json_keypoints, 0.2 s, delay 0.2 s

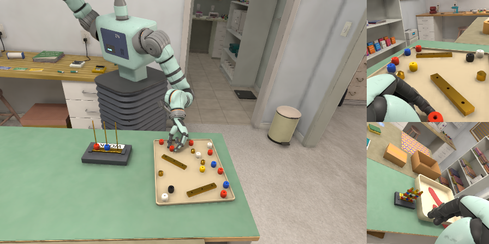R 406 4 474, 0 0 -100, 100 0 0, 81, tips 13 -10 103, 18 89 104, 3 90 105. L 350 578 18, 64 -4 -77, -7 -100 0, 7, tips 13 -26 105, 13 -54 105, 6 -37 62. Base. Camera 882 936 536, -73 -44 -53, -56 82 9
{"right": {"points": [405.5, 4.0, 593.8, 355.4, 4.2, 473.7, 456.0, 4.1, 473.9], "thumb": [12.6, -10.3, 103.3], "index": [17.8, 89.0, 104.3], "middle": [3.4, 89.6, 105.3]}, "left": {"points": [273.5, 583.7, 109.8, 349.4, 564.9, 17.8, 351.3, 591.8, 17.8], "thumb": [13.1, -25.9, 104.7], "index": [13.0, -54.4, 105.1], "middle": [5.6, -36.7, 62.0]}, "base": [0.0, 0.0, 0.000]}

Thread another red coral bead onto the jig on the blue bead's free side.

{"right": {"points": [405.3, 4.1, 593.8, 355.2, 4.3, 473.7, 455.8, 4.2, 473.9]}, "left": {"points": [274.4, 583.6, 129.0, 350.5, 568.2, 37.1, 352.0, 588.2, 37.1], "thumb": [13.1, -33.8, 102.2], "index": [14.0, -47.4, 102.7], "middle": [5.6, -36.7, 56.8]}}
